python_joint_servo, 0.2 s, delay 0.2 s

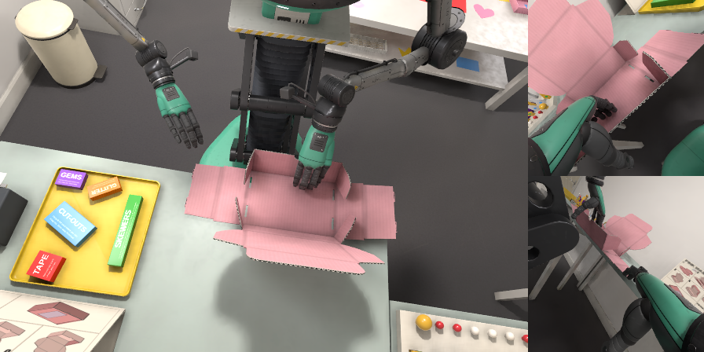R joints 21 79 -105 114 -97 -49 142, 194 -235 736, 37 23 -90, 76 49 44, 96, tips 16 -36 106, 21 129 107, 4 130 108, -12 131 104, -31 125 83. L joints -3 35 -47 129 -5 -75 47, 293 77 790, -8 3 -100, -98 19 9, 86, tips 15 4 125, 21 -98 126, 4 -97 125, -13 -97 122, -27 -93 108. Torso joints 313. Base. Camera 680 -75 1524, -43 7 -90, -6 99 10
right.servo_j([0.360, 1.385, -1.825, 1.986, -1.692, -0.852, 2.474])
right.gripper.move(0.096)
right.move_thumb(0.016, -0.036, 0.106)
right.move_index(0.021, 0.129, 0.107)
right.move_middle(0.004, 0.130, 0.108)
right.move_ring(-0.012, 0.131, 0.104)
right.move_little(-0.031, 0.125, 0.083)
left.servo_j([-0.059, 0.618, -0.812, 2.244, -0.094, -1.302, 0.815])
left.gripper.move(0.086)
left.move_thumb(0.015, 0.004, 0.125)
left.move_index(0.021, -0.098, 0.126)
left.move_middle(0.004, -0.097, 0.125)
left.move_ring(-0.013, -0.097, 0.122)
left.move_little(-0.027, -0.093, 0.108)
torso.move(0.313)
base.move(0.000, 0.000, 0.000)

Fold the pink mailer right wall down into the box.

right.servo_j([0.277, 1.124, -1.809, 1.701, -1.667, -1.070, 2.523])
right.move_thumb(0.016, -0.036, 0.107)
right.move_little(-0.030, 0.125, 0.083)
left.servo_j([0.006, 0.656, -0.741, 2.208, 0.084, -1.293, 0.722])
left.move_index(0.021, -0.097, 0.126)
left.move_little(-0.028, -0.098, 0.105)
